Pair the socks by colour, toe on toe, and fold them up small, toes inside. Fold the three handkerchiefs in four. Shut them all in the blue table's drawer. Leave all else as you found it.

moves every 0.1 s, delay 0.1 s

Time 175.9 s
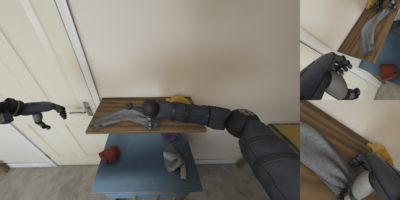C539 R504628363501600501524498597086t515498624i521596625m504601625r487602622l473594607e576575313 L391605341505600507444509417055t515488624i521418625m504418625r487417622l473416609e376599251 E500538

Rt500506500i500494500m500495500r500496500l500495502
Rt500507500i500495500m500495500r500496500l499495501
Rt500507500i500495500m500495500r500496500
Rt500506500i500494500m500495500r500496500l500497500
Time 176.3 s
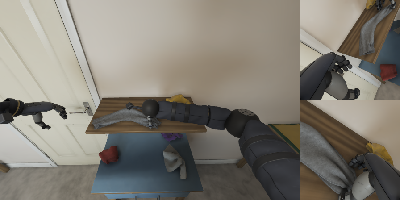C539 R504627363501600501524499597073t515504624i521590625m504594625r487597622l472586610e576575313 L391605341505600507444509417055t515488624i521418625m504418625r487417622l473416609e376599251 E500538

Rt500506500m500495500r500496500l500497499
Rt500506500i500495500m500495500r500496500l500497500
Ri500495500m500495500r500496500l500496500
Rt500505500i500495500m500495500r500496500l500495500
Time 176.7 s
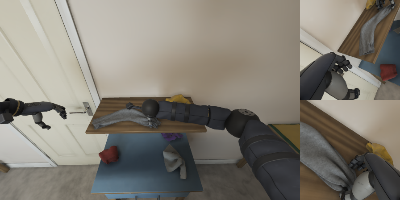C539 R504627363501600501524499597062t514509624i521584625m504588625r487592622l472583609e576575313 L391605341505600507444509417055t515488624i521418625m504418625r487417622l473416609e376599251 E500538

Rt501505500i500495500m500495500r500496500
Ri500495500m500495500r500496500l500496500
Rt500505500i500495500m500495500r500496500l500495500
Ri500495500m500495500r500495500
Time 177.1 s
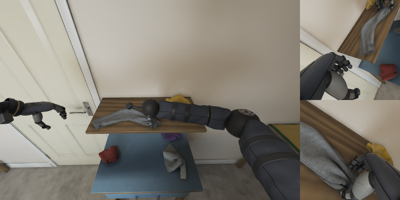C539 R504627363501600501524499597052t515513624i521578625m504582625r487587622l472577609e576575313 L391605341505600507444509417055t515488624i521418625m504418625r487417622l473416609e376599251 E500538

Rt500504500i500495500m500495500r500495500l500495500
Rt500504500i500495500m500495500r500495500l500495500
Rt500504500i500495500m500495500r500495500l500495500
Rt500505500i500495500m500495500r500495500l500495500
